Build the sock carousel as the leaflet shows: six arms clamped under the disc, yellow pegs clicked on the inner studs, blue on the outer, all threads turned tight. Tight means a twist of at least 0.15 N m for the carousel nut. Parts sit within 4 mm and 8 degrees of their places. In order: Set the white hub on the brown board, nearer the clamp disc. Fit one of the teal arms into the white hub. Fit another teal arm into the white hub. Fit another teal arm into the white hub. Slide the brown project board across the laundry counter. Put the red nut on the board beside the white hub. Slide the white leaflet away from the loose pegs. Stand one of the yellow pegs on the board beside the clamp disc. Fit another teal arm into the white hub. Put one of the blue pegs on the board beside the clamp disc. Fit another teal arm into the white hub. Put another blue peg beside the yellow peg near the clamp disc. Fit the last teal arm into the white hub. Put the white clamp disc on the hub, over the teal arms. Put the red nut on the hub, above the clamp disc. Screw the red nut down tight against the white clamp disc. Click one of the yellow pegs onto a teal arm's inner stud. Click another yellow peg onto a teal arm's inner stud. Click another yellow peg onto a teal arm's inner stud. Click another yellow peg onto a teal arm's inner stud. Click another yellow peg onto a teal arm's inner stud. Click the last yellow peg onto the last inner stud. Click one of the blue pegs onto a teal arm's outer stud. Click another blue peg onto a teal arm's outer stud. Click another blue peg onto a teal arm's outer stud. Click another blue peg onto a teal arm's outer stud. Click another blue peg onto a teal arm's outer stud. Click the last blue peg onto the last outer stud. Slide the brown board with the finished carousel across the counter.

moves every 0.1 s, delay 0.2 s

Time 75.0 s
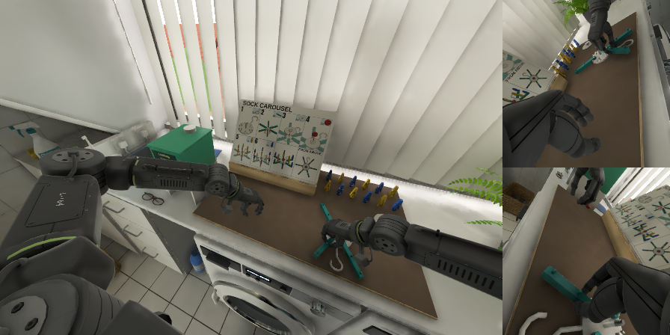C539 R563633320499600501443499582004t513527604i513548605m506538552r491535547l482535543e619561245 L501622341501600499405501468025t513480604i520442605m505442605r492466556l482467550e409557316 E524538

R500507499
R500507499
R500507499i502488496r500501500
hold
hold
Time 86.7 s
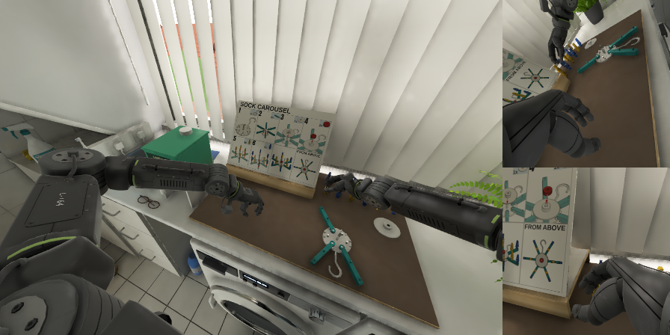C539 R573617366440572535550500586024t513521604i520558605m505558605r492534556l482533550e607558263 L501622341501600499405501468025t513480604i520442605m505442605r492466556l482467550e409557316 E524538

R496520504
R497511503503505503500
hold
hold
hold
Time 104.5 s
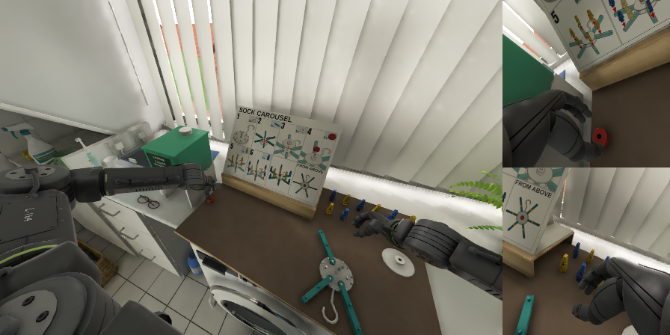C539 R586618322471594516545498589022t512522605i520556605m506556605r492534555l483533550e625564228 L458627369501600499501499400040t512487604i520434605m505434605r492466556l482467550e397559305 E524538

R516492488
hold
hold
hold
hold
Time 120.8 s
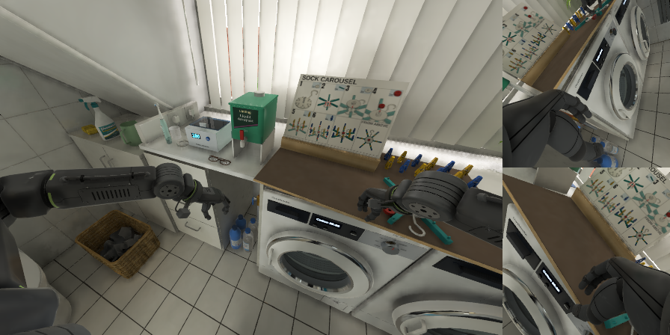C537 R578599332500600500511500599022t512522605i520557605m506556605r492534555l483533550e625554251 L466612335500600500417500445040t512487605i520435606m505435605r492466555l483467550e385550284 E511536

E357481
E370483
E394486
E427491
hold
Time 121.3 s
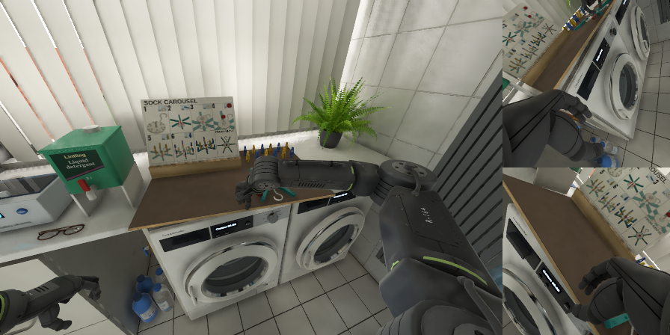C531 R487602356500600500441500580022t512522605i520557605m506556605r492534555l483533550e576556328 L403614282500600500476500403040t512487605i520435606m505435605r492466555l483467550e378552190 E469531

hold
hold
hold
hold
hold
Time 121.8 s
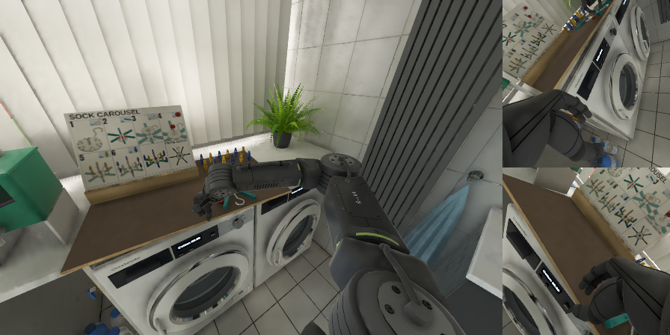C530 R462602351500600500426500568022t512522605i520557605m506556605r492534555l483533550e556557340 L394615262500600500495500400040t512487605i520435606m505435605r492466555l483467550e387553167 E458530

hold
Lt500501500i500499500
Lt500505501i500493501m500496501r500500503
Lt500513501i499487501m500489501r499500518l501503509
Lt500519499i498481499m499482500r497481541l499495529
Lt500517497i498484497m498481499r496452542l496469539
Lt500511498i499490498r499450525l491446525
Lr500464505l494456507
Lm500498500r501484499l499477496
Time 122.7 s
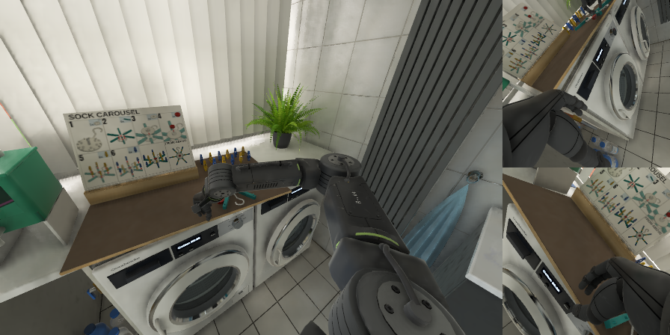C530 R462602351500600500426500568022t512522605i520557605m506556605r492534555l483533550e556557340 L394615262500600500495500400080t512507604i518414605m504414606r489436602l480451589e388553167 E458530

Lr500493499l501491496
Ll501495497
Ll500497498
hold
hold
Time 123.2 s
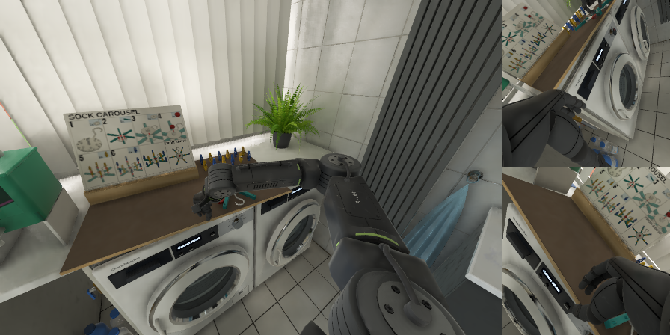C530 R462602351500600500426500568022t512522605i520557605m506556605r492534555l483533550e556557340 L394615262500600500495500400081t512510603i518411604m503411605r489410602l477414587e388553167 E458530

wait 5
R513499511501500501500t500503500i500497500m500497500 L500500511513495500500t500493501i500505501m500503500r500503500l500503502
R524498523t500505500i500495500m500495500 L499500522525490501500t500487501i500510501m500508500r500508500l500508504
R532498531501500502500t500505500i500495500m500495500 L500499529533488501500t500485501i500514501m500512500r500512500l500511504
R533498532502500502500t500505500i500495500m500495500e522502493 L503499530534489502500t500488500i500512500m500512500r500512500l500510503e502533495
R532498531t500505500i500495500m500495500e527501489 L504500529534490502500t500488500i500511500m500512500r500512500l500507501e503542498
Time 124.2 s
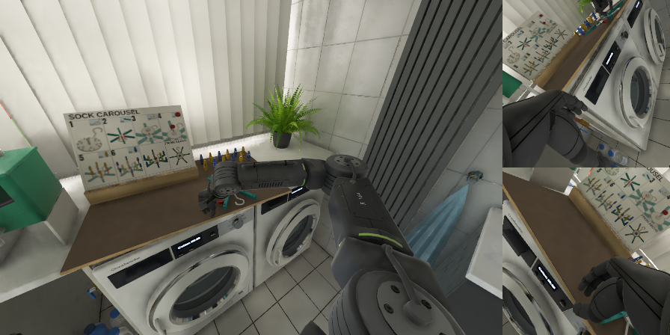C530 R467602355499600500426499568015t512525605i520553605m506553605r492534555l483533550e559557340 L393615267499599515502515401070t513501604i518419606m503416605r489416602l477421590e388555166 E458530

R531498531502500501500t500505500i500495500m500495500 L503501529534490503500t500494500i500511500m500512500r500512500l500505500e504551502
R532498531t500505500i500494500m500495500 L502501530535489505500t500493500i500504500m500510500r500510500l500504500
R533498532502500502500t500505500i500494500m500494500 L502500531536488506500t500496500i500504500m500505500r500505500l500504500
R536498536t500505500 L502500536540486509500t500498500m500500499r500502500
R542498542502500502500t500505499i499497499m499497499 L502501543545484512500t501494499i500506499m500501499r500501500e523586537
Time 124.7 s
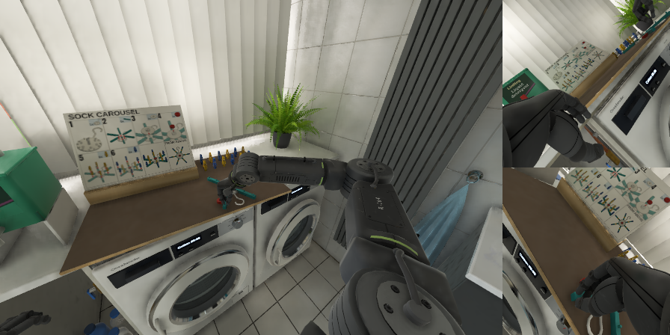C530 R479601368497600502426496567000t513533605i520545606m506545606r492534555l483533550e571558335 L393615281488582557514558420040t513487605i518434606m503434605r489434602l477432592e389570166 E458530

R543500544502500502500t501508497i498495498m499496498r500500498l500500499 L502503547548482514500t500499500i500502500m500501500e530588551
R541503541503501502500t500506498i499497499l500500498 L502504547546483515500t500494499i500503499m500503500
R533508532m500497499r500500497l500500498 L503504543537487514500t500502500i500498500m500501500
R522512521l500500498 L501504536526491511500
R512512511t501504499m500498499 L499503526515495507500
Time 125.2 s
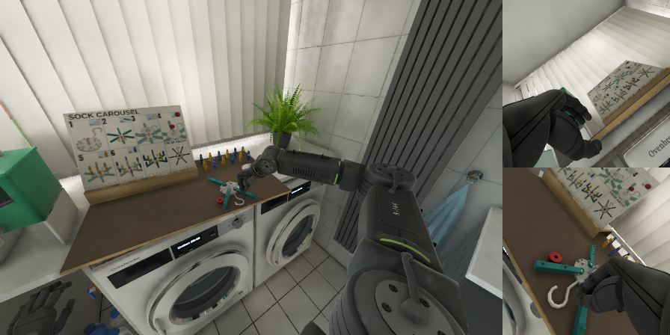C530 R495602385494600505426493567000t512536604i520542606m505542605r492534554l482533548e579558330 L391614300462533586513594470031t513481604i518439605m503436605r489436602l477434592e396602181 E458530

R505507504501500500500 L498501514
Rl500500501
Rt500504499i500498499r500500501
L500499499
hold
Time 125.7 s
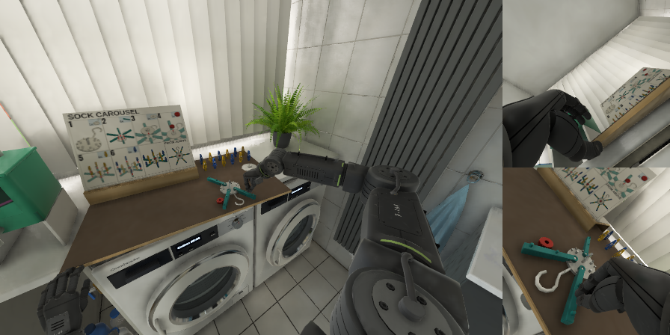C530 R499605389494600506427491568000t513535605i520542605m505542605r492534552l482533547e581559329 L391615309455514588506599487035t513484604i518437605m503436605r489436602l477434592e403612195 E458530

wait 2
R499499498
hold
R499499498
R499499498
hold
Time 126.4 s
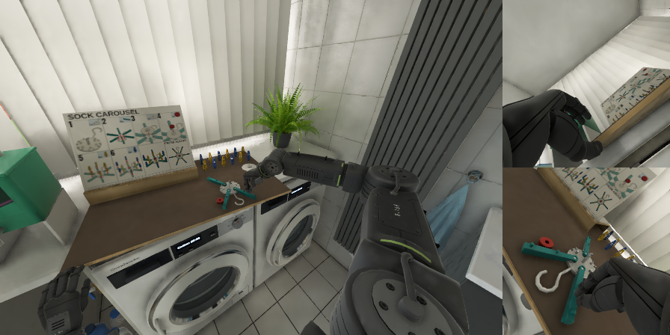C530 R499605389494600506427491568000t512535605i521542605m505542606r492534553l482533548e581559329 L391615309455514588506599487035t513484604i518437605m503436605r489436602l477434592e403612196 E458530

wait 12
L497500504
L494501510
L492502514
L491502515
L491502515
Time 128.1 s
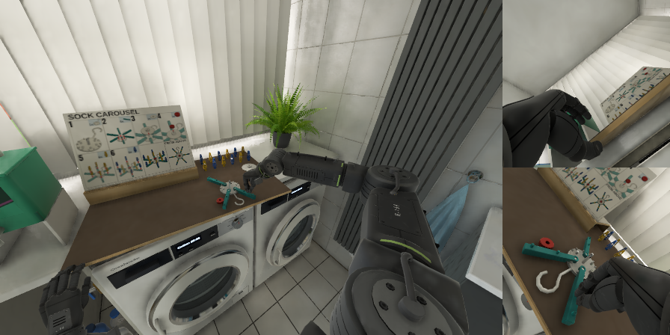C530 R499605389494600506427491568000t512535605i521542605m505542606r492534553l482533548e580559329 L390615311455514588506599487035t513484604i518437605m503436605r489436602l477434592e403612197 E458530

L491502515
L491502515
L492502514
L494501510
hold
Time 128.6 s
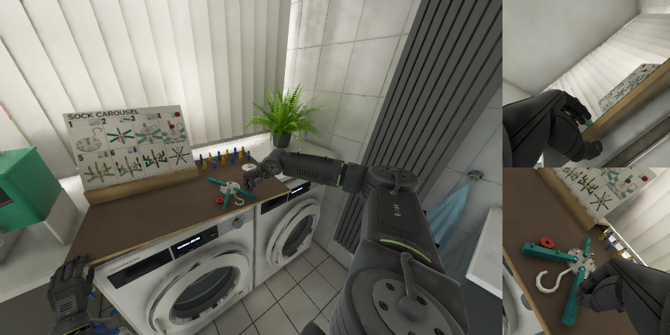C530 R499605389494600506427491568000t512535605i521542605m505542606r492534553l482533548e580559329 L386616318455514588506599488035t513484604i518437605m503436605r489436602l477434592e404612204 E458530

hold
R500499498 Lt500498500i500502500m500502500r500503500l500502500
Lt500496500i500505500m500504500r500505500l500504500
Lr500505500
Lt500496500i500504500m500504500r500505500l500504500
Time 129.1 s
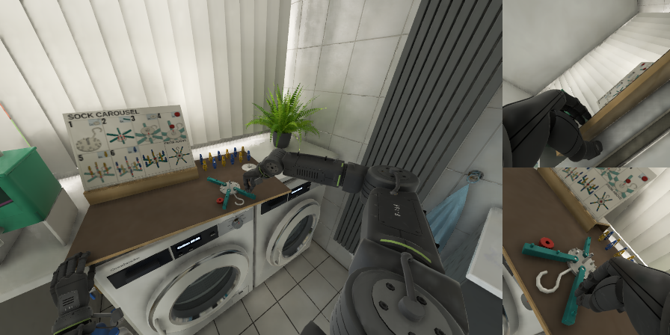C530 R499605389494600506427491568000t512535605i521542605m505542606r492534553l482533548e580559329 L385617320455514588506599487033t513484604i518438605m503437605r489437602l477435592e404611207 E458530

Lt500497500i500504500m500504500r500505500l500504500
Lt500497500i500504500m500504500r500506500l500504500
Lt500497500i500504500m500504500r500506500l500505500
Lt500497500i500504500m500504500r500506500l500505500
Lt499497500i500504500m500504500r500506500l500505500
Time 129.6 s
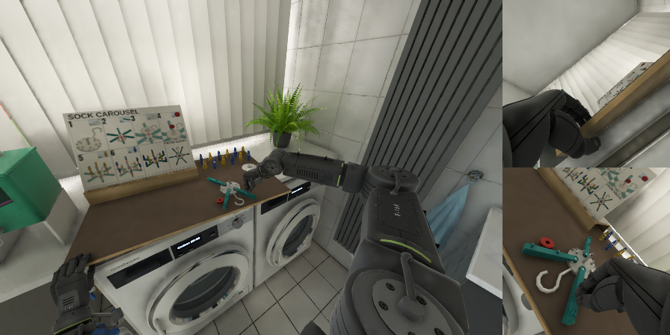C530 R499605389494600506427491568000t512535605i521542605m505542606r492534553l482533548e581559329 L385617320455514588506599487022t513478604i518445605m503444605r489446602l477442592e404611207 E458530

Lt499496500i500505500m500504500r500501499l500506500
Lt500496500i500505500m500504500r500500499l500506500
Lt500496500i500499500m500504500l500506500
Lt500496500m500499500l500506500
Lt500496500l500501500
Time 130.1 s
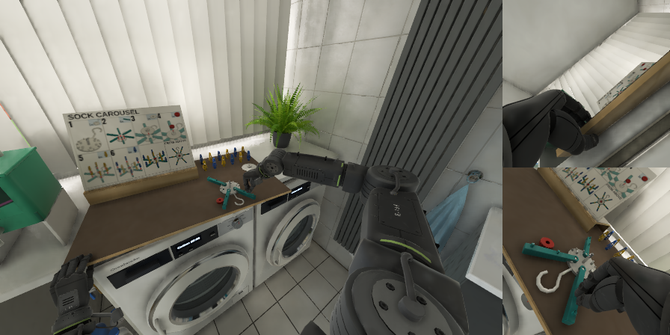C530 R499605389494600506427491568000t512535605i521542605m505542606r492534553l482533548e580559329 L385616320455514588506599487012t513473604i518449606m503449605r489449602l477451592e404611207 E458530

Lt500499500i500502500m500501500l501501499
Lt501487495i499509497m500506498r500502499
Lt503474487i499516493m500510496r501504499l501503499
Lt505467481i499520491m501511495r501505498
Lm501511495
Ll500504499
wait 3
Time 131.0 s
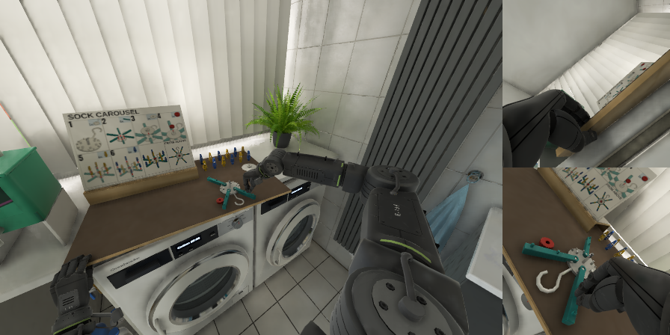C530 R499605389494600506427491568000t512535605i521542605m505542606r492534553l482533548e580559329 L385616320455514588506599487006t513469604i516450605m504450605r490450602l476452592e404611207 E458530

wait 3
R500501499500500501500
R500503500
R500504500
R500505499
R500505498
R500505498
R500504499
